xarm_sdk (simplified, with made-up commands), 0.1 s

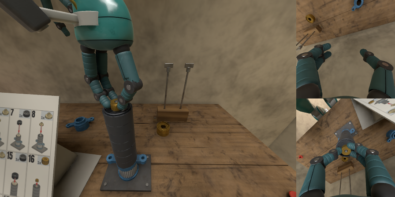R 358 60 261, -1 1 -100, 54 84 0, 12, tips 0 -16 145, 12 11 146, -12 16 146. L 577 232 394, 35 -16 -92, 38 92 -1, 73, tips 0 46 145, 12 -44 146, -12 -45 147. Base. Head 0 29. Camera 198 0 354, 88 0 -48, 0 -100 0
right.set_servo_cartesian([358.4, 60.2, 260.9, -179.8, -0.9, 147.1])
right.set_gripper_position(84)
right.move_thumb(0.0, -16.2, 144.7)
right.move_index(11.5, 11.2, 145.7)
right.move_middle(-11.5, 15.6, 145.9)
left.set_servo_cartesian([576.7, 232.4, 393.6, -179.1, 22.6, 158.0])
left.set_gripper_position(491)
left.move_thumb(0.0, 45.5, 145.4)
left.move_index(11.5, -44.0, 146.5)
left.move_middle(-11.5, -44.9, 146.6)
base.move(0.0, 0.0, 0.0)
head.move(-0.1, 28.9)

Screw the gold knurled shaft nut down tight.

right.set_servo_cartesian([363.6, 61.3, 260.9, -180.2, -0.5, 117.6])
right.set_gripper_position(0)
right.move_thumb(0.0, 15.5, 126.4)
right.move_index(11.5, -11.8, 133.6)
right.move_middle(-11.5, -9.4, 133.8)
left.set_servo_cartesian([577.9, 232.8, 392.6, -179.0, 22.6, 158.0])
left.set_gripper_position(493)
left.move_thumb(0.0, 45.7, 145.1)
left.move_index(11.5, -44.1, 146.4)
left.move_middle(-11.5, -44.6, 146.6)
base.move(0.1, -0.1, 0.0)
